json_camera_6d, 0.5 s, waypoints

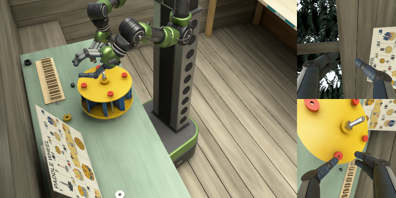R -247 -193 1590, -26 93 25, -58 6 -82, 39, tips 0 -29 146, 12 28 147, -12 28 147. L -250 -112 1189, -91 37 -15, 19 73 65, 39, tips 0 29 145, 12 -28 147, -12 -28 147. Base. Camera 1230, -1 -70 -71
{"right": {"position": [-0.247, -0.193, 1.590], "rotation": [0.776, 0.353, -0.523, -0.576, 0.058, -0.815], "gripper": 0.039, "thumb": [0.000, -0.029, 0.146], "index": [0.012, 0.028, 0.147], "middle": [-0.012, 0.028, 0.147]}, "left": {"position": [-0.250, -0.112, 1.189], "rotation": [-0.358, -0.569, 0.740, 0.189, 0.732, 0.654], "gripper": 0.039, "thumb": [0.000, 0.029, 0.145], "index": [0.012, -0.028, 0.147], "middle": [-0.012, -0.028, 0.147]}, "base": [0.000, 0.000, 0.000]}

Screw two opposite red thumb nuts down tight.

{"right": {"position": [-0.246, -0.188, 1.595], "rotation": [-0.044, 0.601, -0.798, -0.988, -0.146, -0.055], "gripper": 0.040, "thumb": [0.000, -0.029, 0.145], "index": [0.012, 0.028, 0.147], "middle": [-0.012, 0.028, 0.147]}, "left": {"position": [-0.226, -0.049, 1.216], "rotation": [-0.781, -0.610, -0.132, -0.286, 0.162, 0.944], "gripper": 0.040, "thumb": [0.000, 0.029, 0.145], "index": [0.012, -0.028, 0.147], "middle": [-0.012, -0.028, 0.147]}, "base": [0.000, 0.000, 0.000]}
